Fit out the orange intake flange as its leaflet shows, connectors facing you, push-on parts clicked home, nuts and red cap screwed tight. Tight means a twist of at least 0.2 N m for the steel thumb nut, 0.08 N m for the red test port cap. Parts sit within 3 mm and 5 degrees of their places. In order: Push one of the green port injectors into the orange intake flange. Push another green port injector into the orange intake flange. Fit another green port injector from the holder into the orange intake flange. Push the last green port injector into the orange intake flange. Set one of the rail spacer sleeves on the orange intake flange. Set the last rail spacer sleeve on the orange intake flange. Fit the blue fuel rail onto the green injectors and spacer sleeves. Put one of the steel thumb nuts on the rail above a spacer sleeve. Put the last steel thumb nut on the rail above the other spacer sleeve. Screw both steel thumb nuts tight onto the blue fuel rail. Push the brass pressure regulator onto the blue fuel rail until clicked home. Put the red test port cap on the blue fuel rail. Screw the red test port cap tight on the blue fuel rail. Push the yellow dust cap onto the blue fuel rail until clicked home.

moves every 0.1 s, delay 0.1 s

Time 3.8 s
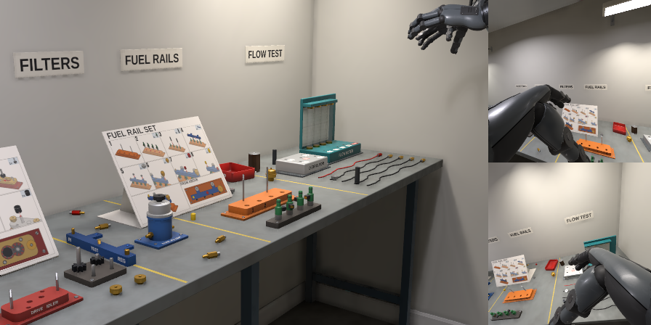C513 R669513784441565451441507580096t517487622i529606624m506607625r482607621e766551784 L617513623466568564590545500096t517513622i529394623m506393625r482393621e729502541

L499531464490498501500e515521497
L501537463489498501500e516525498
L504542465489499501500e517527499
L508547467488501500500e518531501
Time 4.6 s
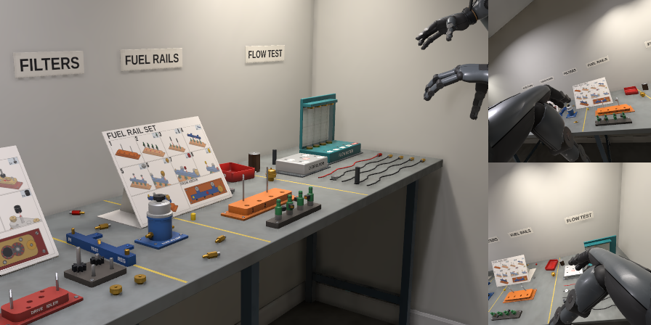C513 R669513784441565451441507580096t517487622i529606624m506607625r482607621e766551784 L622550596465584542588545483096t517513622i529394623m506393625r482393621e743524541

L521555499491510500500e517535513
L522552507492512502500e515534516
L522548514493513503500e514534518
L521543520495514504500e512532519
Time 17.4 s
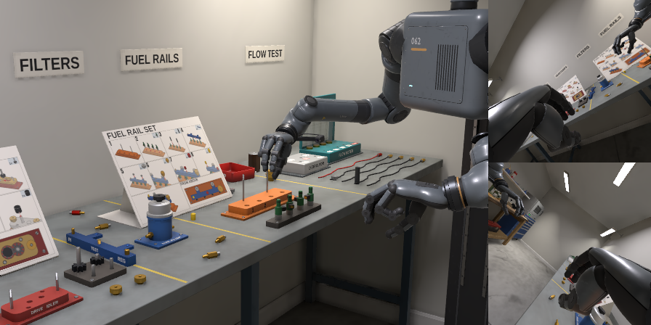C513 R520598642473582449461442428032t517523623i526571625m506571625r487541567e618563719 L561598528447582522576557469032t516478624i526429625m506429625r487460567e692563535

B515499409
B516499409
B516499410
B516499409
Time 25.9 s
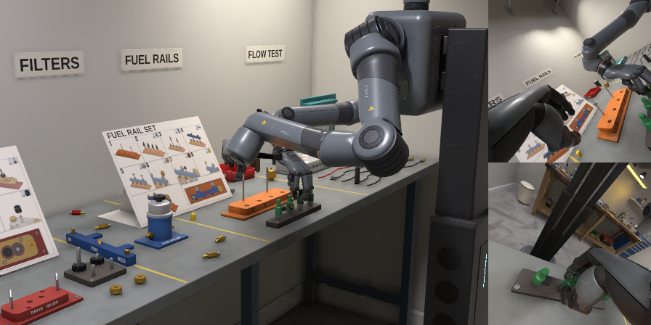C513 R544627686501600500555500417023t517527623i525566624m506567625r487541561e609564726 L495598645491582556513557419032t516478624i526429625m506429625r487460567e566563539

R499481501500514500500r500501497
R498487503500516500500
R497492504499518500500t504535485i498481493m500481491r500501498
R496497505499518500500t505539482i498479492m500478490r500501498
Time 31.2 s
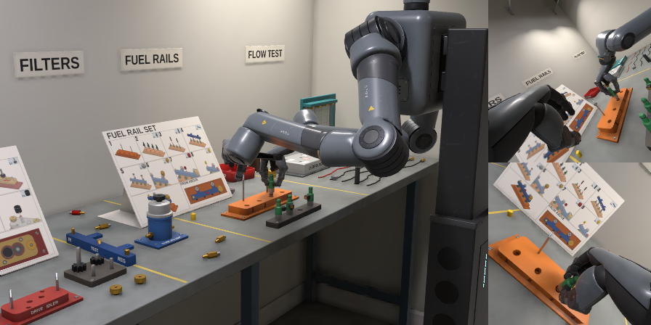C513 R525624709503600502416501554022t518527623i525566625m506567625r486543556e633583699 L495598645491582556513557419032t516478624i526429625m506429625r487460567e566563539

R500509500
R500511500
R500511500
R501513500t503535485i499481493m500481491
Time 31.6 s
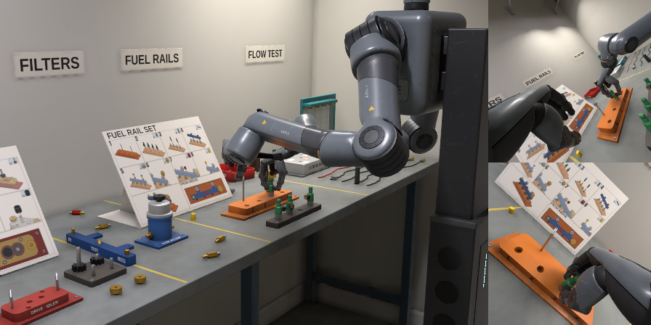C513 R525627709502600502416501554022t518527623i525565624m506567624r486543556e633583699 L495598645491582556513557419032t516478624i526429625m506429625r487460567e566563539

R501518500t504539482i498479492m500479490
R501521501t505544478i498477491m500477490
R501520500t506546476i498477490m500477489
R502519500i498477491
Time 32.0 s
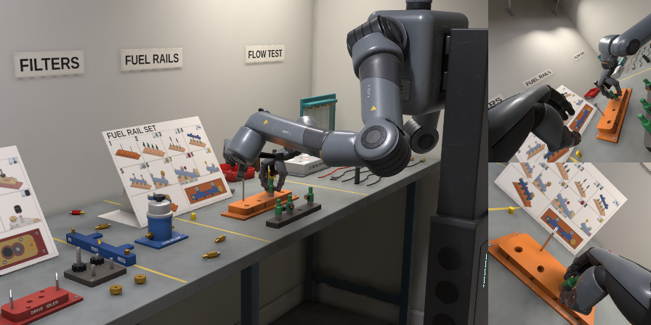C513 R524628709500600503416499554022t517527623i525564624m506566624r486543556e633583698 L496597645490582557513557419032t516478624i526429625m506429625r487460567e566563539

R501513500
R501506500
R501500500
R501496500
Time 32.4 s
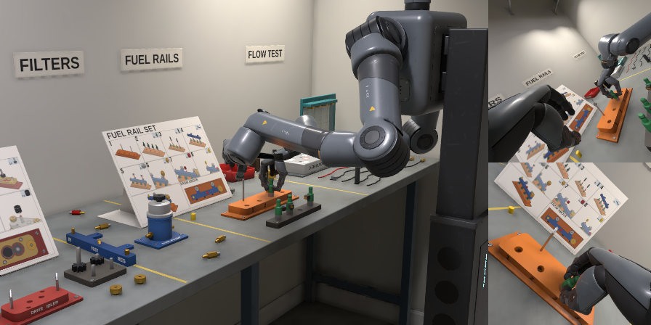C513 R525628709502600502416500555022t517527623i525565624m506567624r486543556e633584698 L495598645491582557513557419032t516478624i526429625m506429625r487460567e566563539

R501495500
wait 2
R501497500t503525492i499487496m500487495
R500498500t500499500i500499500m500499500
Ri500501500m500501500
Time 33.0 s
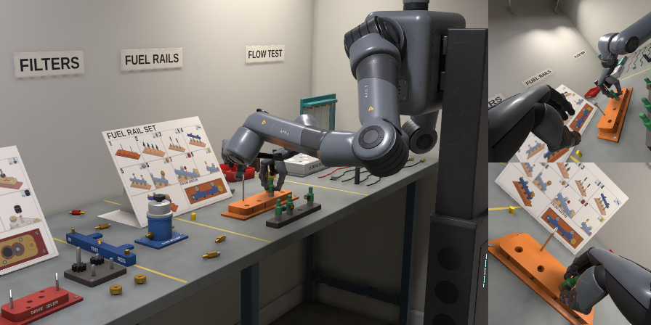C513 R525628709502600502416501554023t517527623i525565625m506567624r486543556e634584698 L495598645491582556513557419032t516478624i526429625m506429625r487460567e566563539

Rt500499500i500502500m500502500
Rt500499500i500502500m500502500
Ri500502500m500502500
Rt500492500i501508500m500508500r500499504
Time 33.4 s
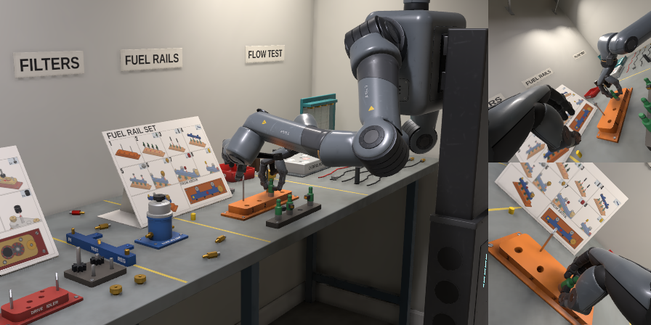C513 R525627709502600502416501554029t517524623i525569625m506570625r486543556e633584698 L495598645491582556513557419032t516478624i526429625m506429625r487460567e566563539

Rt500493500r500499505
Rt500495500i500505500m500505500r500499505
R501500500t500499500i500501500m500500499r500499505 Lt500499500i500501500m500501500
R501491500m500498500r500499505 L502503503498498499500
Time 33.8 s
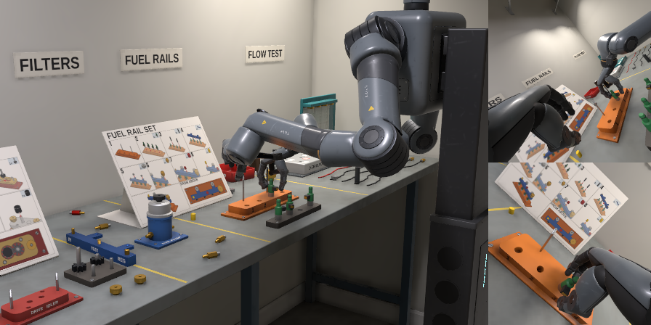C513 R525627709502600501416501554042t517518623i526576625m506577625r487542562e633584698 L495598645491582556513557419032t516478624i526429625m506429625r487460567e566563539

R501480501500500501500t500501500r500499504 L505506507495495499500
R503471506502499504500e505498508 L508508512492492498500
R506466513504498507500e513497512 L510509516491489498500
R508470522506498511500r500500501 L512510518490487497500
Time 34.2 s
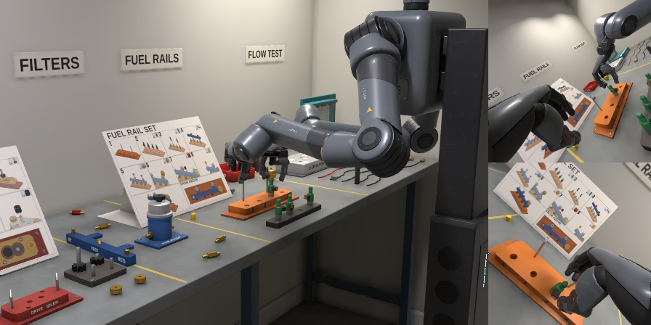C513 R525617711498600504416497553040t517518623i526575625m506575625r487540566e635583700 L497601648488587548522549416030t517477624i526430625m506430625r487460567e566563539

R510479527507497514500 L514511518489487497500
R511484529508496515500 L515512517489487496500
R511485529508497516500 L516513515489486495500
R510486529508497516500 L519513512489486495500e528512535
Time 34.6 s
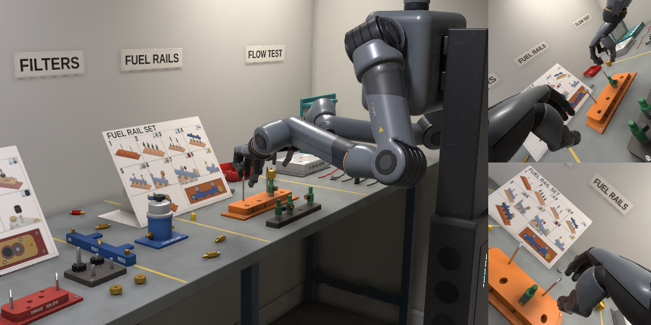C513 R529608723478596514416473548040t517518623i526575625m506575625r487540567e647581704 L504606655486594531541534416030t517477624i526430625m506430625r487460567e579574554

R510486528508497516500 L523513511489487494500e519505522
R510486527507497516500 L526513509490487494500e513502514
R509487526506497515500 L527513508491487493500e509501510
R508491521505497512500 L527513508491488493500e504501507
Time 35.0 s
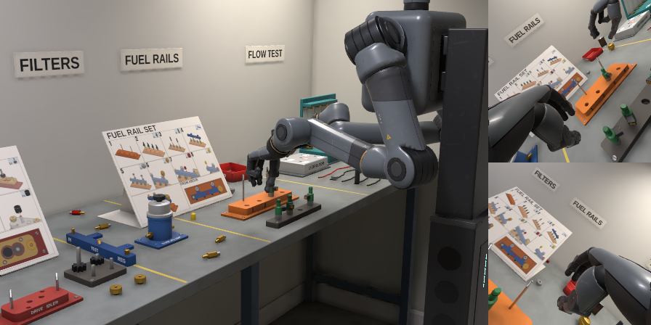C513 R533601736455586524424449540040t517518623i526575625m506575625r487540567e659579703 L515612659490599513560517422030t517477624i526430625m506430625r487460567e589578565

R506494516504498509500 L525511508492489493500e498502505
R503497509 L518512505494491494500e493503501
L510513502496494496500e488503497
R499500500 L504510501498497498500e488502495
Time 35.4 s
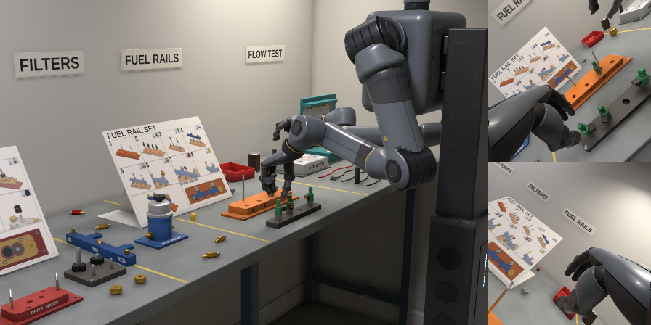C513 R535598742445580527429439536040t517518623i526575625m506575625r487540567e663578700 L525617661498600502573503431030t517477624i526430625m506430625r487460567e589579568

L502506501499498499500e490501496
Le493500497
hold
hold
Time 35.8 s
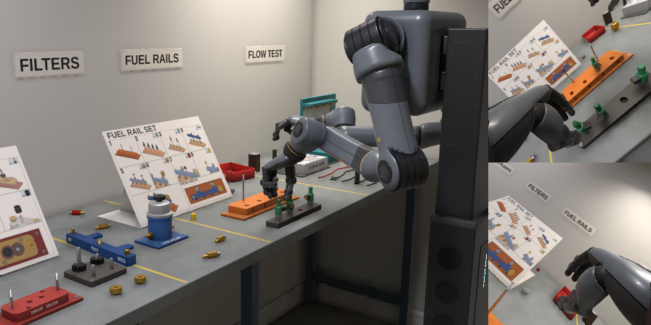C513 R535598742446580527429439536040t517518623i526575625m506575625r487540567e663578700 L525620661499600500575501433030t517477624i526430625m506430625r487460567e585579566

L500508501
L500515501500500499500
L500518501
L501518501t500496500i500504500m500503500
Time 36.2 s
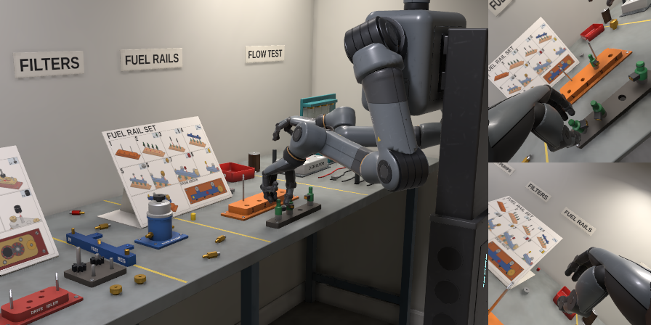C513 R535598742446580527429439536040t517518623i526575625m506575625r487540567e663578700 L525624662500600500574500433030t517477624i526430625m506430625r487460567e585579566

L501516501t500494500i499506500m500505500
L500513500t500494500m500505500
L500507500t500495500i499506500m500505500
L500502500t500495500i499506500m500505500
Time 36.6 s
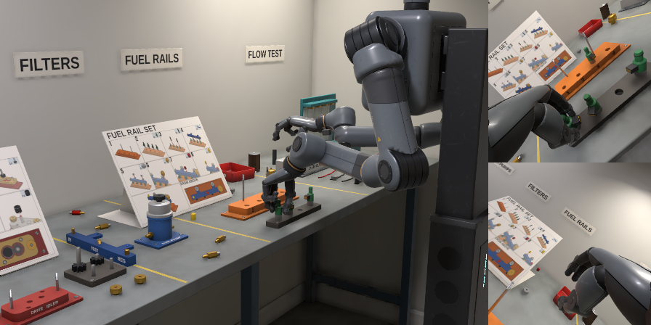C513 R535598742446580527429439536040t517518623i526575625m506575625r487540567e663578700 L526630662500600500574500433019t517471624i525436625m506435625r487460567e585579567

Lt500495500i499506500m500505500
Lt500499500i500501500m500503500
Lt502481493i499510496m500508496r500500499
Lt505464483i499519492m500516492r500500497
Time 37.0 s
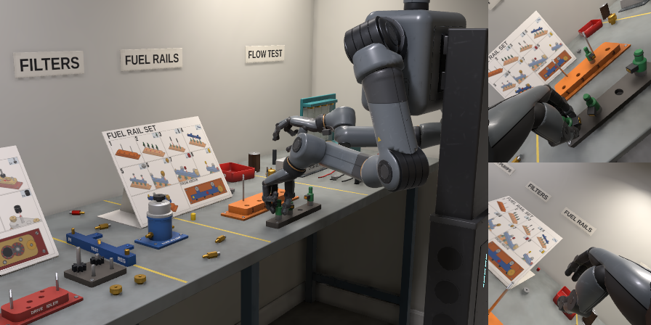C513 R535598742446580527429439536040t517518623i526575625m506575625r487540567e663578700 L526630662500600500574500433014t516469624i525439625m506438625r487460567e585579567

Lt508453472i498525488m500522487
Lt507456473m500523487r500500497
L500498500t507456473i498526487m500524486r500500497
L500490500t508457474r500500497
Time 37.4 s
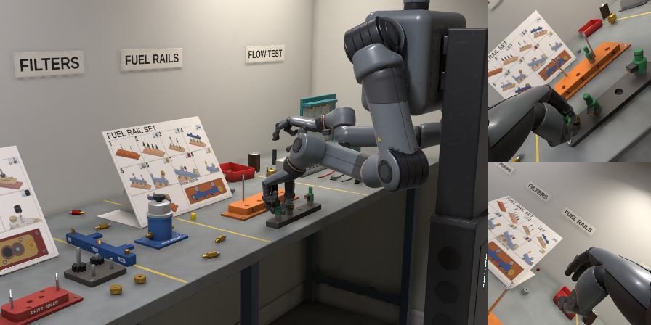C513 R535598742446580527429439536040t517518623i526575625m506575625r487540567e663578700 L526631662500600500574500433009t516465623i525441625m506438625r487460563e585579567

L499481501500502500500m500525486r500500497
L498477504500508500500
L497478509500513500500r500500497
L495486514500516500500
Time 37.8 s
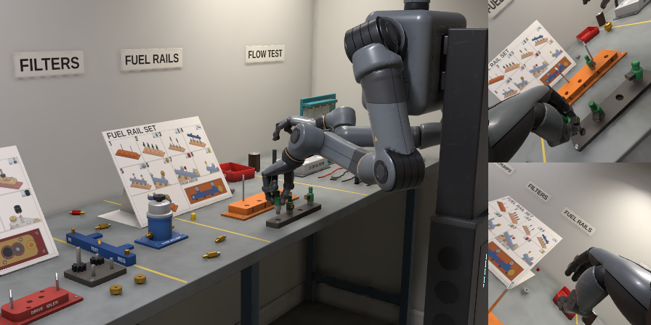C513 R535598742446580527429439536040t517518623i526575625m506575625r487540567e663578700 L525623663500600500569500428009t516465623i525441625m506438625r487460560e583580566

L493495518500517500500
L492499519500517500500r500499499
L493500519500517500500
L493500519500517500500
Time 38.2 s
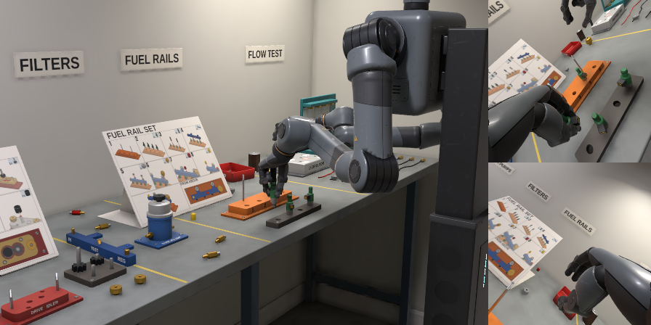C513 R535598742446580527429439536040t517518623i526575625m506575625r487540567e663578700 L523620671500600500548500412009t516465623i525441625m506438625r487459558e569581567

L493500519501517500500r500499499
L493499518501517500500
L493499518500517499500
L493499519500517499500
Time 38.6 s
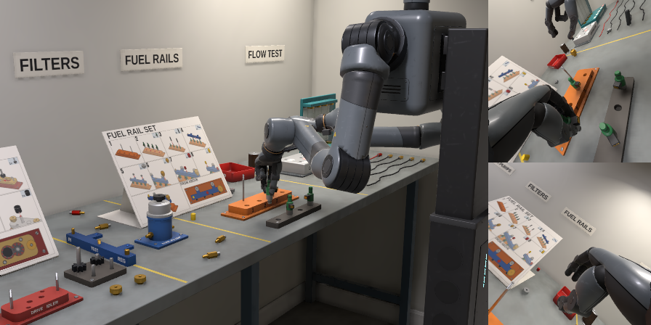C513 R535598742446580527429439536040t517518623i526575625m506575625r487540567e663578700 L520621679500600500524500403009t516465623i525441625m506438625r487458557e555581571

L493500519500517500500
L493500519501517500500
L493499519501517500500
L493499519500517500500
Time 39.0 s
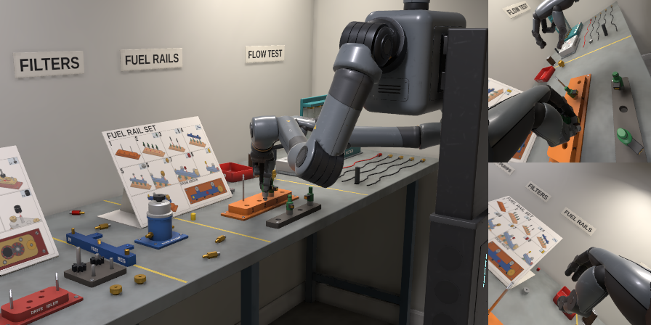C513 R535598742446580527429439536040t517518623i526575625m506575625r487540567e663578700 L517621688500600500498500400009t516465623i525441625m506438625r487458557e541579578

L493499519500517500500
R500500500500500501500 L494499518500517500500
L494500516500515500500
L496502511501511500500
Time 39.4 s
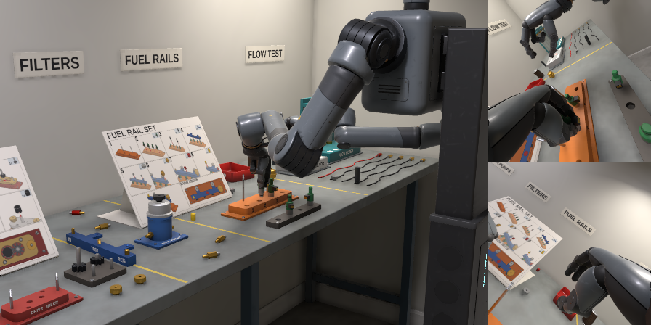C513 R535598742445579527429439536040t517518623i526575625m506575625r487540567e663579699 L514621696500600499472499404009t516465623i525441625m506438625r487458557e530575587

L498504506501507500500
L499504503500504500500
hold
hold
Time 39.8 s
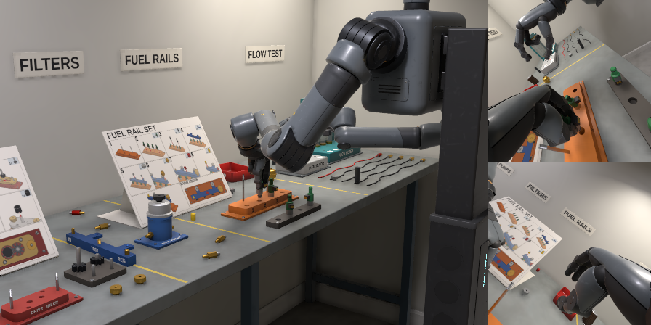C513 R535598742445579527429439536040t517518623i526575625m506575625r487540567e663579699 L513622699500600500462500407009t516465623i525441625m506438625r487458557e526573592

hold
L500503499502497500500
L500505498503495500500
L500507498502495500500t510457474m500526485r500499500
L500507499501497501500
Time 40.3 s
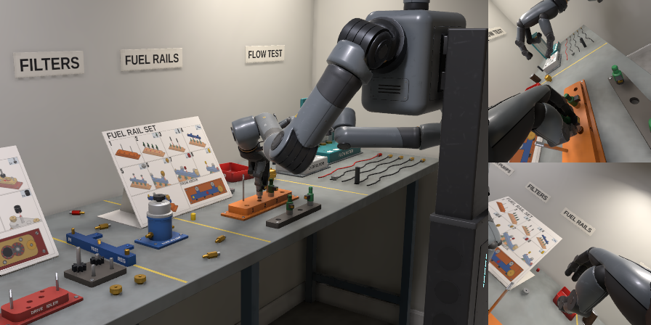C513 R535598742445579527429439536040t517518623i526575625m506575625r487540567e663579699 L513624698500600502467502406009t516465623i525441625m506438625r487458557e527574590

L500510499
L500512500
L500512500
L500512500
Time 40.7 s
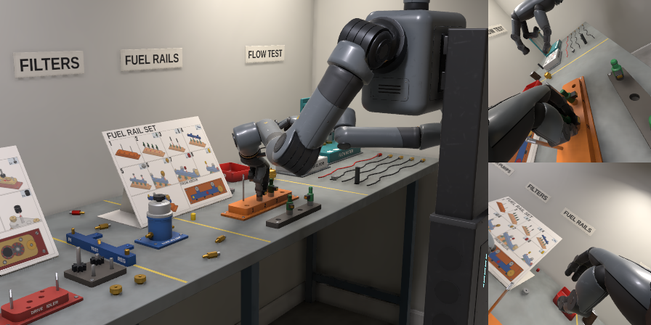C513 R535598742445579527429439536040t517518623i526575625m506575625r487540567e663579699 L513628698499600503468503405009t517465623i525441624m506438624r486457557e529575590

L501517499
L500522499t507456473i498525488m500523487
L500522500499500499500
L500520499
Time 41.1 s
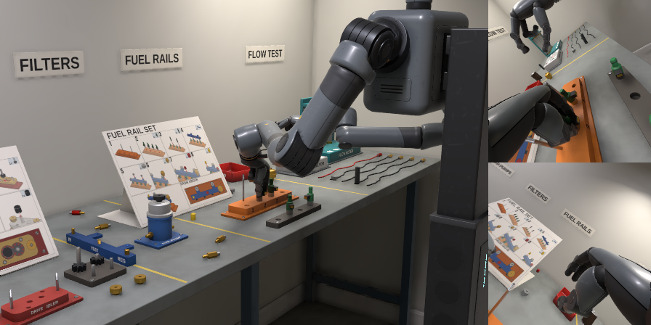C513 R535598741445579527430438535040t517518623i526575625m506575625r487540567e663579699 L513628698498600505469504405009t516465623i525442624m506439624r486457557e529575590

L500514500
R497502504 L500507500
L500501500
L500497500
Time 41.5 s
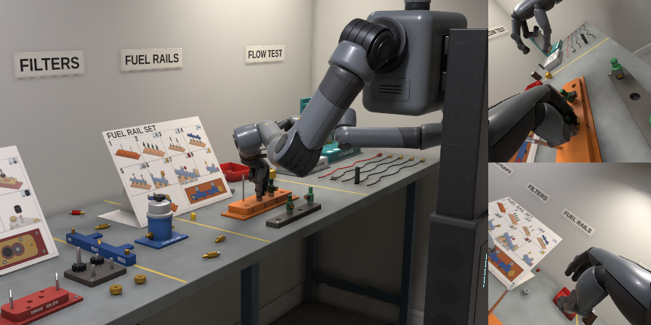C513 R535598741445579527429439536040t517518623i526575625m506575625r487540567e663579699 L513628698499600504469503405009t516465623i525441624m506438624r486457557e529575590

L500496500
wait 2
L501498501t506465483i498519492m500518491
Lt502487496i499507498m500507498
L501499500t500501500i500499500m500499500
Li500499500m500499500
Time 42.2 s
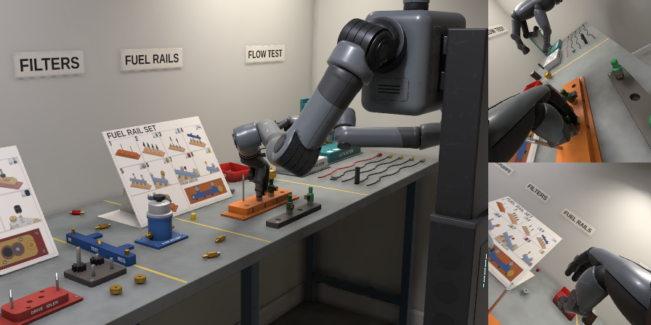C513 R535598742445579527429439536040t517518623i526575625m506575625r487540567e663579699 L513628698499600503469503405010t516466623i525441625m506438625r486457557e529575590

Lt500501499i500498499m500498499
Lt500501499i500498499m500498499
Lt500505500i501494500m500495500r500501501
L500500500t501510501i501491501m500491500r500501505
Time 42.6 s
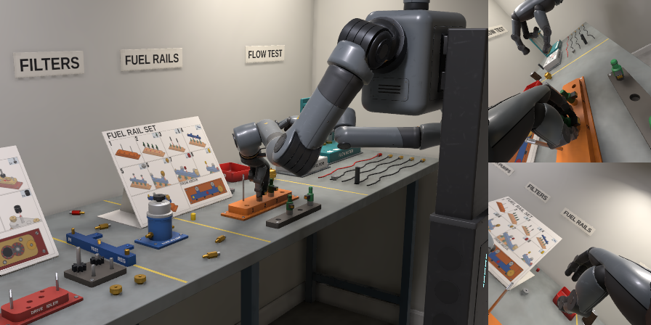C513 R535598742445579527429439536040t517518623i526575625m506575625r487540567e663579699 L513628698499600504469503405015t516469623i525438624m506435625r486457557e529575590

Lt501508501m500494500r500503507
Lt501504500i500496500m500498500r500502507
R500499500 L500499500r500501505
R502493503 L500489500m500502500r500500503
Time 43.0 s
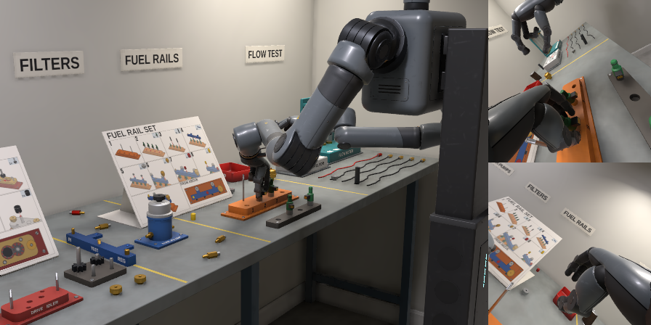C513 R535598742445579527429439536040t517518623i526575625m506575625r487540567e663579699 L513628698499600504469503405031t517477623i526430625m506428625r487460563e529575590

R505486507 L500478499m500501500
R512483515 L504468495499504500500r500500501
R518483523 L509465491499508500500e492494493
R520484525 L513475486499513500500e493494491
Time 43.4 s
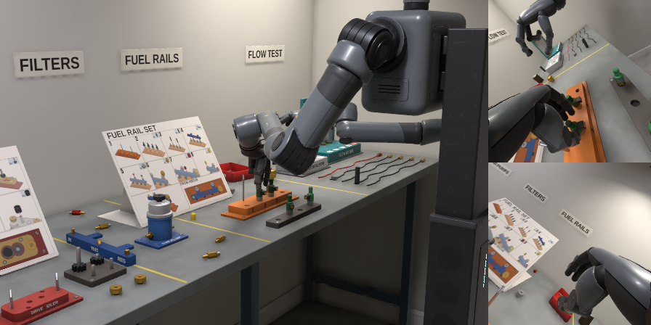C513 R538592746445579527429439536040t517518623i526575625m506575625r487540567e669574706 L514617697499600503465502406030t517476623i526430625m506430625r487460566e526573588

R520485525 L516491482499517499500
R516488521 L517499480499518499500
R511492514 L517501479499518500500
R506495507 L517501480499519500500
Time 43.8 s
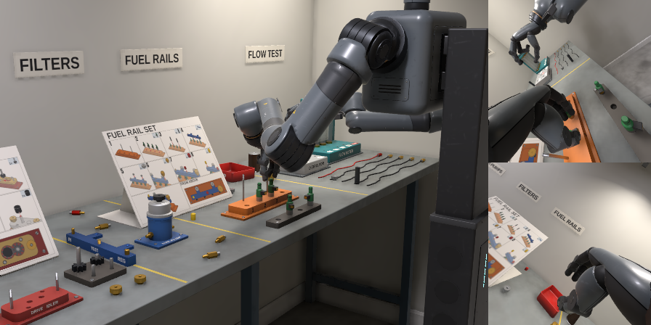C513 R546587755445579526429439536040t517518623i526575625m506575625r487540567e674568711 L520613690500600502446502416030t517476623i526430625m506430625r487460567e524571584

R502498503 L517500480499519500500
L517500480499518500500
L517501480499518500500
L517504482499518500500
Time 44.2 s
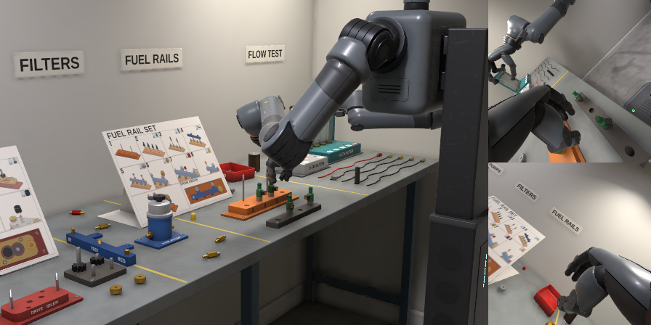C513 R547586757445579527429439536040t517518623i526575625m506575625r487540567e676566713 L527613681500600501425501434030t517476623i526430625m506430625r487460567e522568580

L516508483499516500500
L510513489499510500500
L504517495499505500500
L501513499
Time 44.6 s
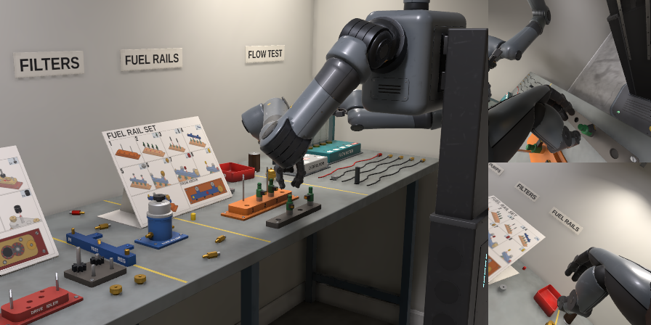C513 R547586757445579527429439536040t517518623i526575625m506575625r487540567e676566713 L533616674499600501412500453030t517476623i526430625m506430625r487460567e521567577

L500507500
hold
hold
hold
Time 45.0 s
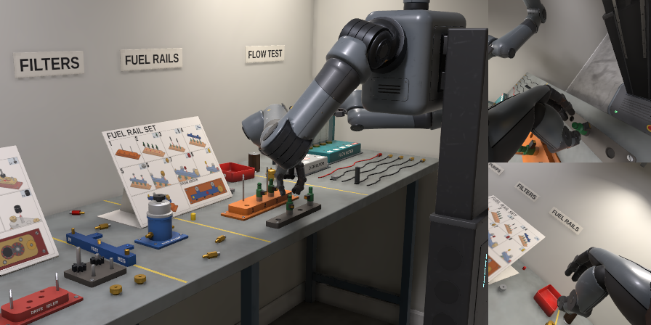C513 R547586757445579527429439536040t517518623i526575625m506575625r487540567e676566713 L534620673499600500411500454030t517476623i526430625m506430625r487460567e522568578

L500507499
L500515499
L500518499500499499500
L500517499t500499501i500503500m500503500
L500515499t500497501i500505500m500505500
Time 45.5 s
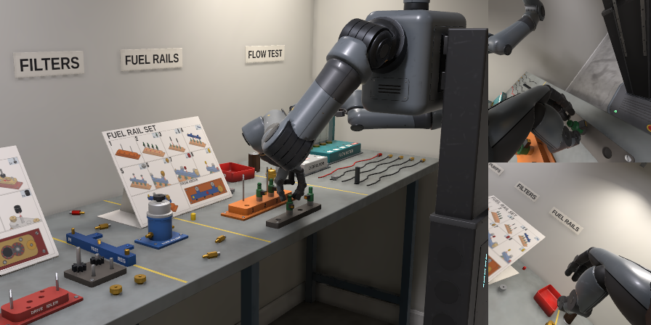C513 R547586757445579527429439536040t517518623i526575625m506575625r487540567e676566713 L534625673500600500411500454030t517476623i526430625m506430625r487460567e523569578

L500512500t500496500m500505500
L501507500t500495500i500505500m500505500
Lt500495500i500505500m500505500
L500500500i500505500m500505500
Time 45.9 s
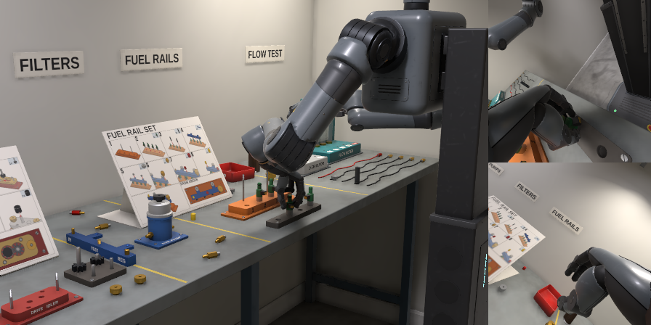C513 R547586757445579527429439536040t517518623i526575625m506575625r487540567e676566713 L534630673500600500412500453022t517473624i525435625m506435625r487460567e524570578

Lt500496500i500505500m500505500
Lt499500500i500505500m500501500
Li500505500
Lt501490497i500504498m500506497
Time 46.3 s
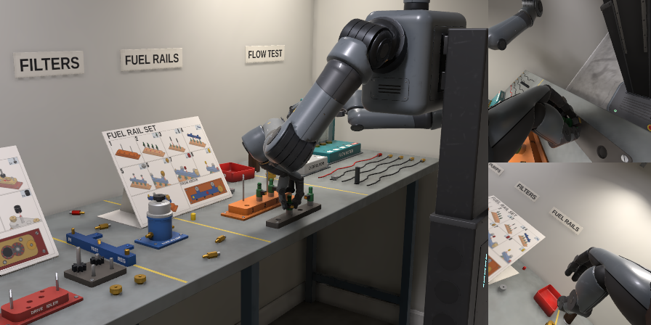C513 R547586757445579527429439536040t517518623i526575625m506575625r487540567e676566713 L534630673500600500412500453014t517470624i525440625m506439625r487460567e524570578

Lt503471489i499511495m500514493r500500498
L499499500t505462483i499516493m500518491r500500497
L500489500t505465484i499516493
L500478502500498500500m500518491r500500497
